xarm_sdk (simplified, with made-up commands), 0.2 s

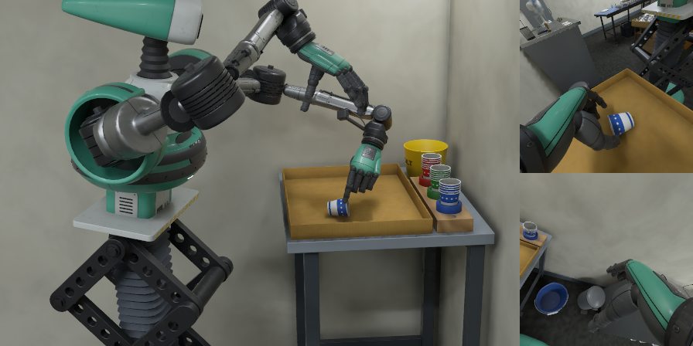R 431 -6 388, 0 0 -100, 100 0 0, 96, tips 15 -12 123, 21 106 124, 4 106 125, -13 107 122, -28 104 102. L 392 361 67, -36 -5 -93, -9 100 -1, 41, tips 15 -8 125, 15 -85 126, 6 -44 74, -10 -41 66, -22 -39 59. Base. Camera 719 -1469 748, -28 91 -32, 96 28 -4
right.set_servo_cartesian([430.7, -6.0, 387.6, -179.9, -0.2, 90.0])
right.set_gripper_position(850)
right.move_thumb(14.9, -12.0, 123.1)
right.move_index(21.1, 105.6, 124.2)
right.move_middle(3.9, 106.3, 125.3)
right.move_ring(-12.6, 106.7, 121.6)
right.move_little(-28.2, 104.4, 102.2)
left.set_servo_cartesian([392.2, 361.1, 67.1, -179.2, -21.4, -175.0])
left.set_gripper_position(362)
left.move_thumb(15.0, -8.5, 124.6)
left.move_index(14.7, -84.9, 125.6)
left.move_middle(6.4, -43.8, 73.8)
left.move_ring(-9.6, -40.7, 65.8)
left.move_little(-21.7, -39.3, 59.2)
base.move(0.0, 0.0, 0.0)

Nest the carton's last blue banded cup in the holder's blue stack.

right.set_servo_cartesian([430.8, -5.9, 387.5, -179.9, -0.2, 90.0])
left.set_servo_cartesian([393.5, 360.4, 48.7, -179.2, -21.4, -175.0])
left.move_thumb(15.0, -8.2, 124.6)
left.move_index(14.7, -85.1, 125.6)
left.move_middle(6.4, -43.9, 73.7)
left.move_ring(-9.7, -40.8, 65.4)
left.move_little(-21.5, -39.2, 59.0)
base.move(-0.1, -0.2, 0.0)
